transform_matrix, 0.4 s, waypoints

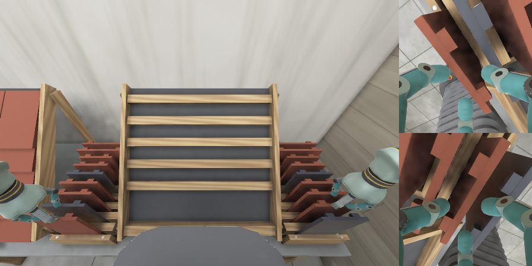R 324 -514 1009, 0 0 -100, -100 3 0, 40, tips 0 -28 147, 24 14 147, -24 14 147. L 282 519 1008, 0 0 -100, 100 -3 0, 40, tips 0 28 147, 24 -14 146, -24 -14 146. Base. Head 0 42. Camera 107 0 1541, 74 0 -67, 0 -100 0
right matrix: -0.033 -0.999 -0.003 0.324 -0.999 0.033 0.000 -0.514 0.000 0.003 -1.000 1.009; gripper: 0.040; thumb: 0.000 -0.028 0.147; index: 0.024 0.014 0.147; middle: -0.024 0.014 0.147
left matrix: 0.034 0.999 -0.004 0.282 0.999 -0.034 -0.002 0.519 -0.002 -0.004 -1.000 1.008; gripper: 0.040; thumb: 0.000 0.028 0.147; index: 0.024 -0.014 0.146; middle: -0.024 -0.014 0.146
base: 0.000 0.000 0.000
head: 0.002 0.734

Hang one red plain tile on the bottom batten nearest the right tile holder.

right matrix: -0.001 -1.000 -0.001 0.323 -1.000 0.001 0.000 -0.517 0.000 0.001 -1.000 1.002; index: 0.025 0.014 0.147; middle: -0.025 0.014 0.147
left matrix: 0.003 1.000 -0.005 0.281 1.000 -0.003 -0.002 0.521 -0.002 -0.005 -1.000 1.001; thumb: 0.000 0.029 0.147; index: 0.025 -0.014 0.146; middle: -0.025 -0.014 0.147
head: 0.003 0.734
